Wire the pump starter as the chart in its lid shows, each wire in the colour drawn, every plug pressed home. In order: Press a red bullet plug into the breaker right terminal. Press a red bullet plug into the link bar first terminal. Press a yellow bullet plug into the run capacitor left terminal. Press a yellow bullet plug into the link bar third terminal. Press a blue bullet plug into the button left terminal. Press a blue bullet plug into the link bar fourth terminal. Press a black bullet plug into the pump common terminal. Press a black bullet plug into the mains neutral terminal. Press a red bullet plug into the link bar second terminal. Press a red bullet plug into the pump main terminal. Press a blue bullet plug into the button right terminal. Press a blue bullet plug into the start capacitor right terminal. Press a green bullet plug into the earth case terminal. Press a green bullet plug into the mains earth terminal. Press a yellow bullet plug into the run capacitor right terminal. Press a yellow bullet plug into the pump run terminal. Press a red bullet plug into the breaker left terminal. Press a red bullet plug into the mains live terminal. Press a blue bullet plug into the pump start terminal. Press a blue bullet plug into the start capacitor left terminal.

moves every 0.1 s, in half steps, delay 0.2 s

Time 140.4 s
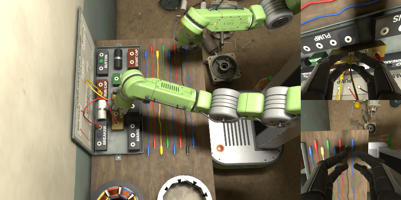C570 R532791412499598517600500503013t518486647i518514647m482514646r482485646e606742418 L463798352472596506477500403013t518515647i518486647m482491645r482508645e555746331

R499528514545500499500 L507508497499500496500m500494502r500508502
R501536516555500500500 L507492497500500498500m500493502r500509502
R503534517557500502500 L504466499500500502500m500496501r500504501
R506534518556500504500 L519446496500500502500m500499500r500500501
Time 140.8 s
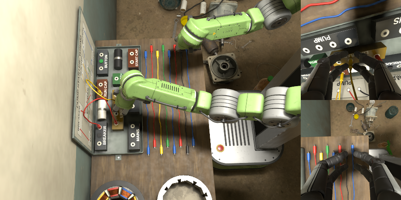C570 R531796416500591542600499502013t518486647i518514647m482514646r482485646e603743418 L464798352473596506477500403013t518515647i518486647m482485647r482515647e556747331

R508532518553500503500 L541434492m500501500r500498500
R506520511533498501500 L566434486
R503506505512498501500 L588442480
L608462474499500496500
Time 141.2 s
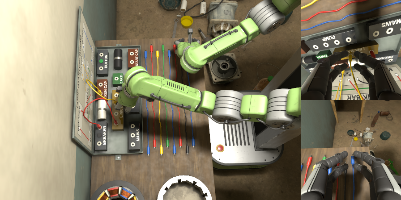C570 R532801420498571570600500503013t518486647i518514647m482514646r482485646e599745415 L471786350471596506477499403013t518515647i518486647m482485647r482515647e562748330

L616482472499502494500m500501500
L613496469496510491500
L599502466492522490500
L579508464488536487500
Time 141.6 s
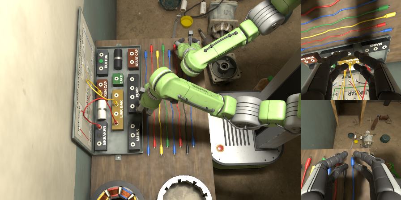C570 R532801420498571571600500503013t518486647i518514647m482514646r482485646e599745415 L497781344475597506473499404013t518515647i518486647m482486647r482515647e579752326

L564514460486548487500
L555516461484554486500
L555516461483556486500
L553514462483554486500
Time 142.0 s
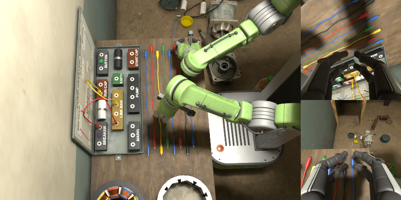C570 R532802420498571571600500503013t518486647i518514647m482514646r482485646e599745414 L510784335484599503441493419013t518515647i518486647m482486647r482515647e589751323

L553514464484554486500
L551514464484554486500
L550514466483556486500
L550516468483556486500
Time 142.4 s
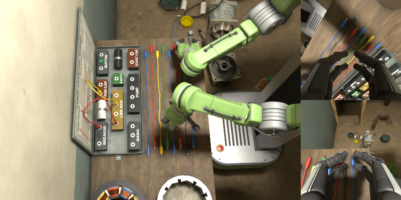C570 R532801420498571571600500503013t518486647i518514647m482514646r482485646e599745414 L521787327494600496414493449013t518515647i518486647m482486647r482515647e597748321

L550516468484556486500
L550516468484554486500
L547514471484552488500
L530508484490532492500
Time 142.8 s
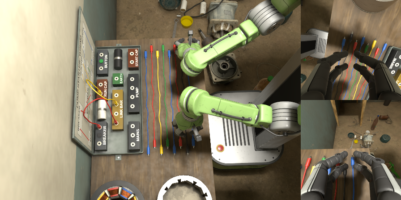C570 R532802420498571571600500503013t518486647i518514647m482514646r482485646e599745414 L530790321499599487402497483013t518515647i518486647m482486647r482515647e605745320

L513502495497512497500
hold
hold
hold
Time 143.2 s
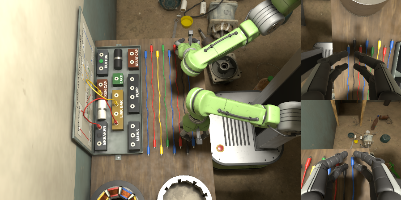C570 R532801420498571571600500503013t518486647i518514647m482514646r482485646e599745414 L534791319500599483400500498013t518515647i518486647m482486647r482515647e609744319

hold
hold
L500500500
hold
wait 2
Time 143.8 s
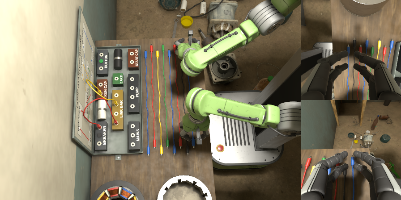C570 R532801420498571571600500503013t518486647i518514647m482514646r482485646e599745414 L533791319500599483400500497013t518515647i518486647m482486647r482515647e608744320

R506516501500504500500
R509532504500506500500
R507536504502506500500
R506530501504500501500
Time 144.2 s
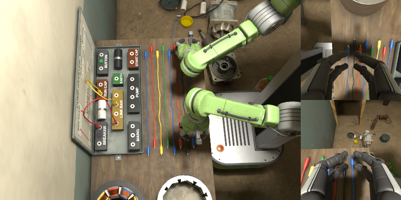C570 R533805420500571571600500501013t518486647i518514647m482514646r482485646e598747414 L533791319500599483400500497013t518515647i518486647m482486647r482515647e608744320

R513516497512490503500
R526506495520482502500
R530502494526478503500
R528502496530480502500
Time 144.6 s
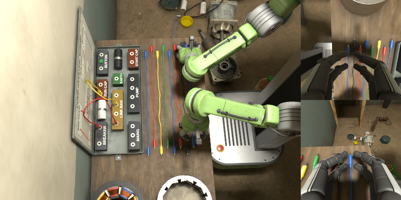C570 R535809420495564576600500506013t518486647i518514647m482514646r482485646e600749415 L533791319500599483400500497013t518515647i518486647m482486647r482515647e608744320

R520502494534486503500
R512504492538492506500
R504508493538496506500
R499510494536498504500
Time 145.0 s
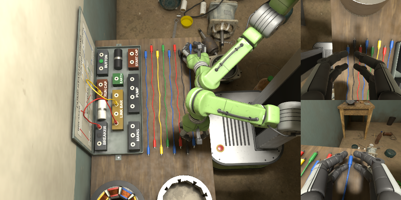C570 R539809419484544589598500517013t518486647i518514647m482514646r482485646e599750412 L534791319500599483400500497013t518515647i518486647m482486647r482515647e608744320

R499506496522500503500
Rr500499501
Rm500499500
hold
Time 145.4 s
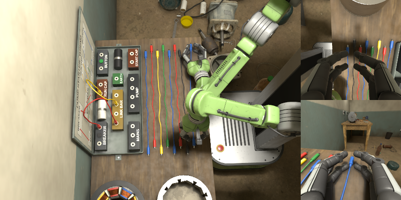C570 R539809418482527595598500518013t518486647i518514647m482515647r482487646e594751406 L533791319500599483400500497013t518515647i518486647m482486647r482515647e608744320

Rm500498500r500498501
hold
hold
Rm500498500r500498501
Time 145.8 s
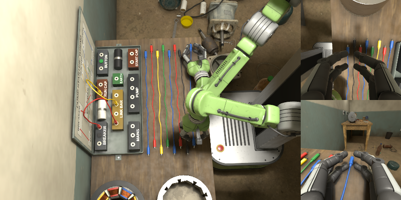C570 R539809418482527595598500518013t518486647i518514647m482515647r482487646e594751406 L534791319500599483400500497013t518515647i518486647m482486647r482515647e608744320

hold
Rr500497501
hold
Rm500498499
